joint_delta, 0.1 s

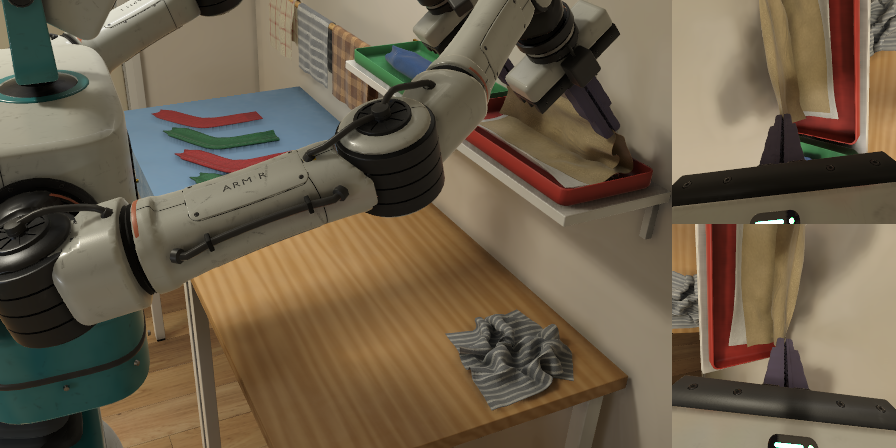R joints 105 11 -83 51 -109 72 -51, 749 -88 1174, 67 7 -74, 74 1 67, 2. L joints 112 18 -99 58 -97 66 -46, 741 133 1173, 67 -3 -74, -74 -2 -67, 2. Torso joints 371. Base. Camera 86 -823 1554, 31 81 -50, 93 -36 0

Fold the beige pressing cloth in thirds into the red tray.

R496519496543497510522502 L501518496542493501526498 B500500500
